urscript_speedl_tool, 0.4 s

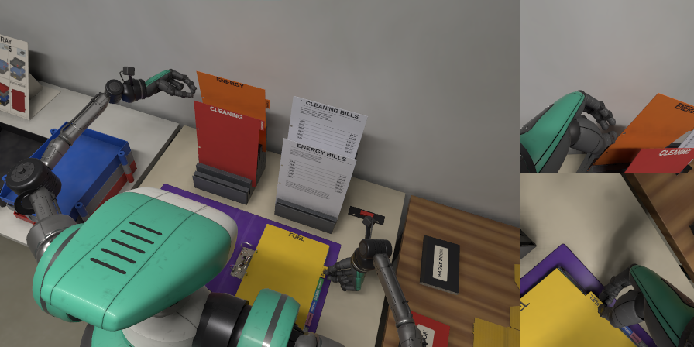R 233 1100 506, -75 65 12, 64 76 -11, 5, tips 15 36 124, 22 56 126, 7 56 125, -9 40 63, -21 38 56. L -194 807 962, 90 40 -16, -25 17 -95, 8, tips 15 -35 124, 23 -58 125, 6 -58 125, -10 -40 66, -21 -39 59. Base. Camera 1137, 2 78 62, 100 -2 0

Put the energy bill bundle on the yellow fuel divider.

speedl(in_tool([0.025, -0.012, -0.078, 0.13, -0.06, -0.13]), a=5) # right
rq_move(237) # right
set_thumb([0.000, 0.000, 0.000]) # right
set_index([0.003, 0.005, 0.000]) # right
set_middle([-0.002, 0.005, 0.000]) # right
set_ring([0.000, 0.000, 0.005]) # right
set_little([-0.002, -0.002, 0.003]) # right
speedl(in_tool([0.000, 0.000, 0.000, 0.00, 0.00, 0.00]), a=5) # left
rq_move(235) # left
set_thumb([0.000, 0.000, 0.000]) # left
set_index([0.000, 0.000, 0.000]) # left
set_middle([0.000, 0.000, 0.000]) # left
set_ring([0.000, 0.000, 0.000]) # left
set_little([0.000, 0.000, 0.000]) # left
set_base([0.000, 0.000, 0.000])
